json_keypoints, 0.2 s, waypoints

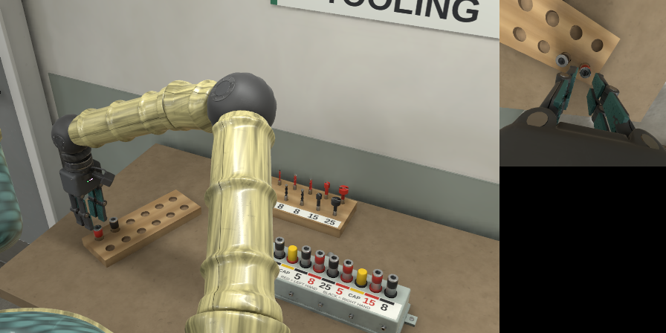R 808 101 86, -1 0 -100, -78 63 0, 29. Base. Camera -268 -241 942, 83 -3 -56, -5 -100 -2
{"arm": {"points": [809.4, 101.7, 206.1, 827.3, 85.7, 86.0, 789.4, 116.5, 86.2]}, "base": [0.0, 0.0, 0.000]}

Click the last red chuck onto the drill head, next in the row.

{"arm": {"points": [808.8, 100.4, 204.7, 827.0, 84.5, 84.7, 789.1, 115.3, 84.8]}}
